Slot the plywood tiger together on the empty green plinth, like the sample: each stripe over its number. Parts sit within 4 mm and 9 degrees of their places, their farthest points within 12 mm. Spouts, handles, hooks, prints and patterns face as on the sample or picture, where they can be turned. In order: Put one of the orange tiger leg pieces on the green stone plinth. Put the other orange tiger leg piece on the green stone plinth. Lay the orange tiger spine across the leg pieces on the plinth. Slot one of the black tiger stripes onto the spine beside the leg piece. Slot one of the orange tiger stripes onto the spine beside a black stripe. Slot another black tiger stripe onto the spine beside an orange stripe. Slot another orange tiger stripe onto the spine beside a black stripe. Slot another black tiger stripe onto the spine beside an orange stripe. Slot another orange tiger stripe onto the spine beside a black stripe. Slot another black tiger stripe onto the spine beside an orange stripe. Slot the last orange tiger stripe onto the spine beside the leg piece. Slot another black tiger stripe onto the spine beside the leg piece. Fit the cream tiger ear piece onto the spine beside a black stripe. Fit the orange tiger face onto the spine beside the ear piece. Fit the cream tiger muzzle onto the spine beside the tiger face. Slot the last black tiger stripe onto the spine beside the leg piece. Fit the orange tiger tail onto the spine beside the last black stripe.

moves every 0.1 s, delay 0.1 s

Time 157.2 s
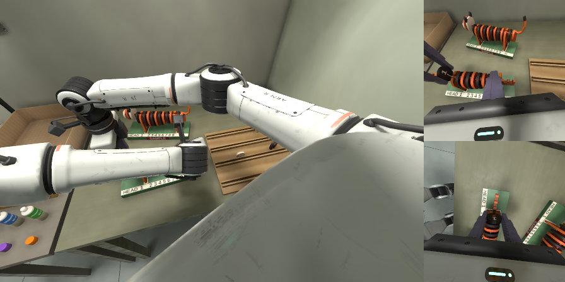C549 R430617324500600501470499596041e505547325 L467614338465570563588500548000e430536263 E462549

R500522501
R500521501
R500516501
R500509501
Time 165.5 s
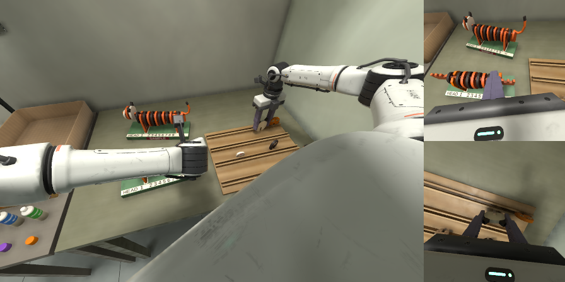C549 R559633388500600500592500540057e595545326 L467614338465570563588500548000e430536263 E462549

R477471492500497499500e501490500
R464473487500495499500
R456477484499491500500
R453482482499488500500
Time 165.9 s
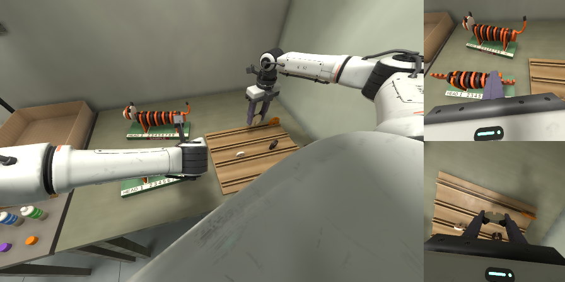C549 R545621383500600500588500548057e594542327 L467614338465570563588500548000e430536263 E462549

R451486482500486500500
R451488482500484500500
R451488482499483500500
R451488482499483501500e474497513
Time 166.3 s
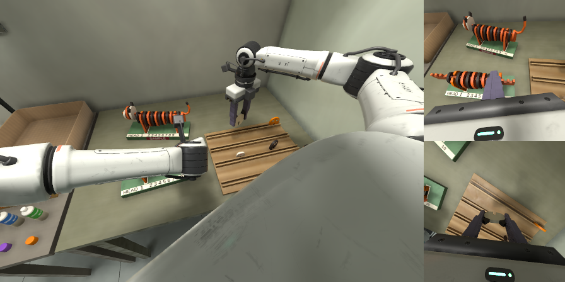C549 R526615376501600501576499565057e588543331 L467614338465570563588500548000e430536263 E462549

R451488482499484501500e472498512
R452488482500483500500e470500511
R452489481500483500500e465500511
R451489481500483500500e465498509
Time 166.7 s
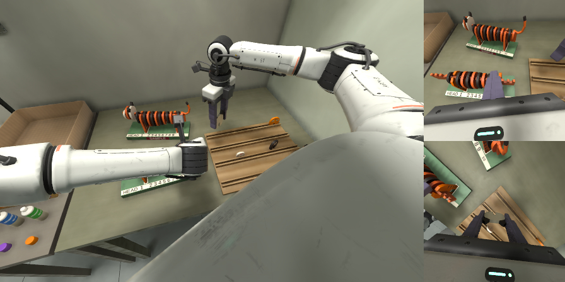C549 R502609366501600500554499584057e571542338 L467614338465570563588500548000e430536263 E462549

R451489481499483501500
R452488481499483501500
R452488480500484500500
R452488480500484500500
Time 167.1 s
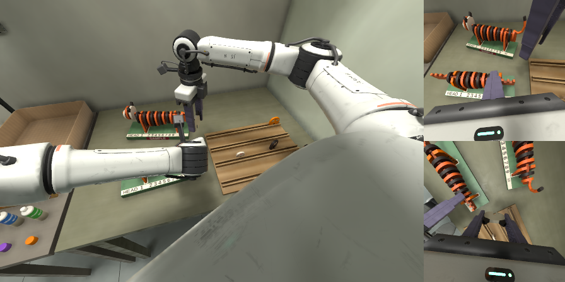C549 R480603357501600500531500595057e553541340 L467614338465570563588500548000e430536263 E462549

R452488479500483501500
R453488478500483501500
R455488477500483500500
R457489476500484500500
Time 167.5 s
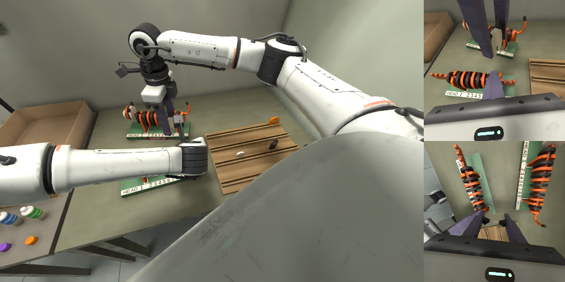C549 R462598349500600500508500600057e538539339 L467614338465570563588500548000e430536263 E462549

R462491476500486501500
R466492476500487501500
R465495473500487500500
R461499470501487500500
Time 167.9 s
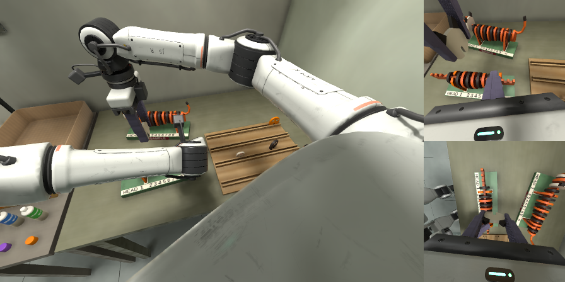C549 R443594336501600500483501599057e517536333 L467614338465570563588501548000e430536263 E462549

R461507470501490501500
R466516474500493501500
R477524482499495501500
R487527490500497501500
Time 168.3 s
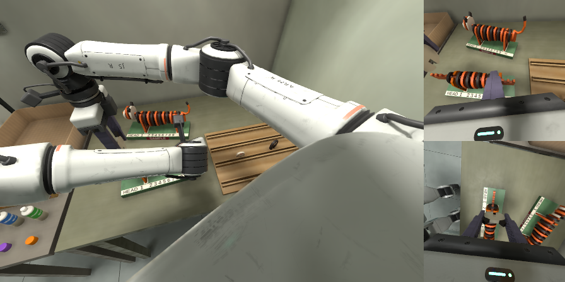C549 R428600324501600500471500596057e503538324 L467614338465570563588500548000e431536263 E462549

R494522496
R498515499
R500508500
hold
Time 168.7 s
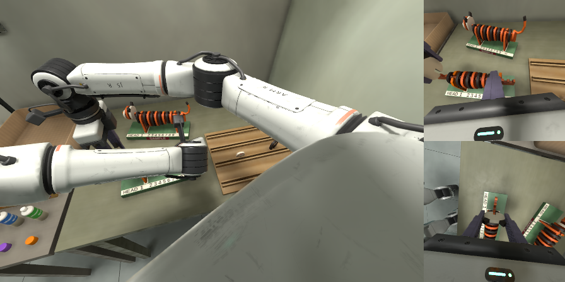C549 R427607323500600500470500595057e502541323 L467614338465570563588500548000e430536263 E462549

R500500501
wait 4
R499505500
R499511500
R499515500
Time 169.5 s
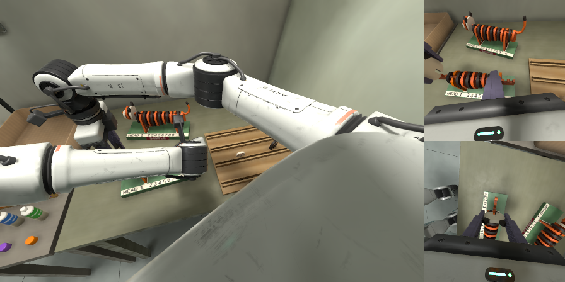C549 R427608323500600500470500595057e502542323 L467614338465570563588500548000e430536263 E462549

R499517500
R500518500
R500518500
R500517501
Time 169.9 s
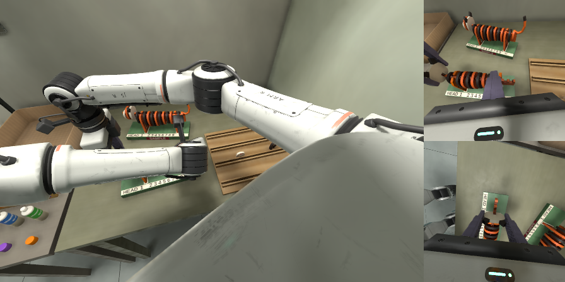C549 R426614323500600500470500595057e502545323 L467614338465570563588500548000e430536263 E462549

R500513501
R500508501
hold
hold
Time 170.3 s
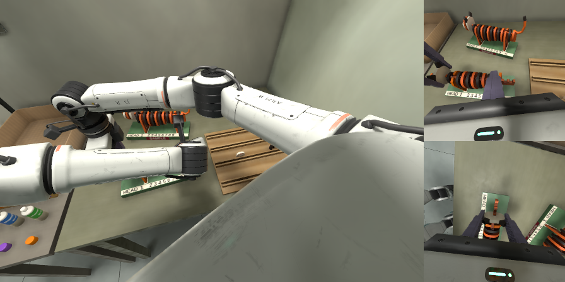C549 R426618323500600500470500595057e502547322 L467614338465570563588500548000e430536263 E462549

R500503500500500500510
R500501500
hold
hold
R500500501
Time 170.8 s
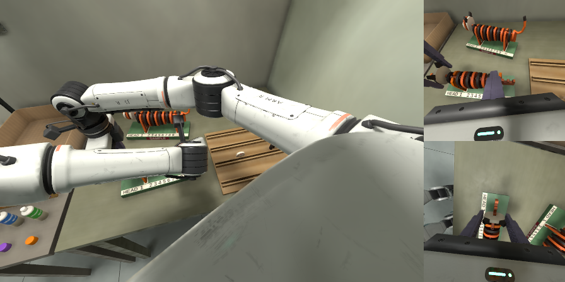C549 R427618323500600501470499595067e502547322 L467614338465570563588500548000e430536263 E462549

hold
hold
hold
R500493500
R500485500
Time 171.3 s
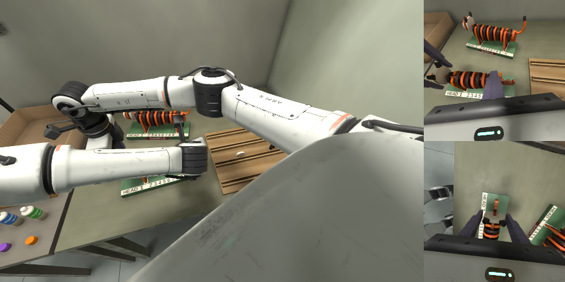C549 R427617323500600500470499595067e502546322 L467614338465570563588500548000e430536263 E462549

R500474501
R500466501500500500495
R504461502
R509460505500501499500
